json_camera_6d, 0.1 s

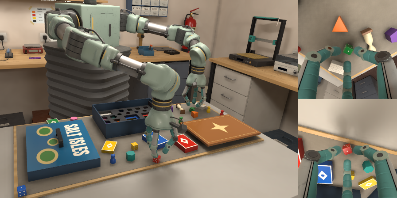R 29 165 827, -6 93 35, -98 2 -21, 30, tips 0 -23 147, 20 12 147, -20 11 147. L 215 18 1232, -6 93 36, -97 3 -25, 31, tips 0 24 147, 20 -12 147, -20 -12 147. Base. Camera 501, 6 -93 -36
{"right": {"position": [0.029, 0.165, 0.827], "rotation": [0.201, 0.358, -0.912, -0.978, 0.016, -0.209], "gripper": 0.030, "thumb": [0.000, -0.023, 0.147], "index": [0.020, 0.012, 0.147], "middle": [-0.020, 0.011, 0.147]}, "left": {"position": [0.215, 0.018, 1.232], "rotation": [0.248, 0.359, -0.900, -0.967, 0.034, -0.253], "gripper": 0.031, "thumb": [0.000, 0.024, 0.147], "index": [0.020, -0.012, 0.147], "middle": [-0.020, -0.012, 0.147]}, "base": [0.000, 0.000, 0.000]}

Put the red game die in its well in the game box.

{"right": {"position": [0.029, 0.174, 0.833], "rotation": [0.192, 0.360, -0.913, -0.979, 0.012, -0.201], "gripper": 0.030, "thumb": [0.000, -0.024, 0.147], "index": [0.020, 0.012, 0.147], "middle": [-0.020, 0.011, 0.147]}, "left": {"position": [0.214, 0.029, 1.236], "rotation": [0.282, 0.359, -0.890, -0.958, 0.046, -0.284], "gripper": 0.031, "thumb": [0.000, 0.024, 0.147], "index": [0.021, -0.012, 0.146], "middle": [-0.020, -0.012, 0.146]}, "base": [0.000, 0.000, 0.000]}
